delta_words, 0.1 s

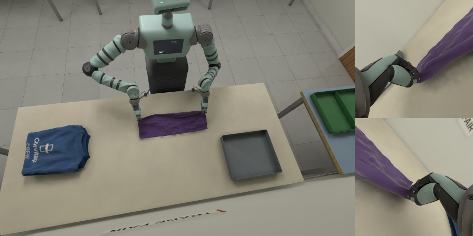R -191 1136 488, 3 98 -20, 16 -20 -97, 0, tips 14 36 103, 19 48 105, 3 49 104. L 255 1136 558, 3 98 -20, -15 21 97, 0, tips 14 -36 103, 18 -48 105, 4 -48 104. Base. Camera 1202, 6 92 40, 100 -6 0

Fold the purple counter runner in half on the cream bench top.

R up 19 near 1 tipaway 3t500516493i499489495m501495498 L up 20 tipaway 3 tipleft 1t501484493i499513495m500504498 B500500500
